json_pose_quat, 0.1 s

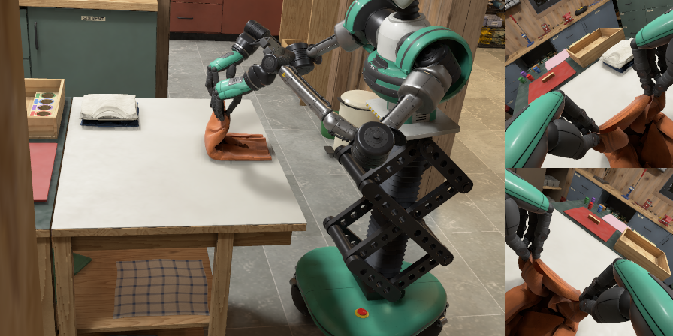R 562 -81 144, 9 22 -97, 98 17 12, 0, tips 15 41 125, 21 50 125, 4 52 126, -13 47 121, -27 49 109. L 574 47 145, 7 -24 -97, -96 25 -13, 0, tips 16 -38 125, 22 -51 126, 5 -50 125, -12 -47 122, -28 -49 109. Base. Camera 928 1721 855, -23 -86 -46, -97 22 9
{"right": {"position": [0.562, -0.081, 0.144], "rotation": [0.036, -0.634, -0.764, -0.111], "gripper": 0.000, "thumb": [0.015, 0.041, 0.125], "index": [0.021, 0.050, 0.125], "middle": [0.004, 0.052, 0.126], "ring": [-0.013, 0.047, 0.121], "little": [-0.027, 0.049, 0.109]}, "left": {"position": [0.574, 0.047, 0.145], "rotation": [0.043, 0.600, -0.790, 0.116], "gripper": 0.000, "thumb": [0.016, -0.038, 0.125], "index": [0.022, -0.051, 0.126], "middle": [0.005, -0.050, 0.125], "ring": [-0.012, -0.047, 0.122], "little": [-0.028, -0.049, 0.109]}, "base": [0.000, 0.000, 0.000]}

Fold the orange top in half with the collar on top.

{"right": {"rotation": [0.034, -0.634, -0.765, -0.113], "thumb": [0.019, 0.075, 0.108], "index": [0.019, 0.030, 0.117], "middle": [0.005, 0.042, 0.121], "little": [-0.027, 0.048, 0.109]}, "left": {"position": [0.573, 0.047, 0.146], "rotation": [0.042, 0.600, -0.790, 0.116], "thumb": [0.020, -0.071, 0.108], "index": [0.019, -0.030, 0.116], "middle": [0.005, -0.041, 0.121]}, "base": [-0.037, 0.000, 0.000]}
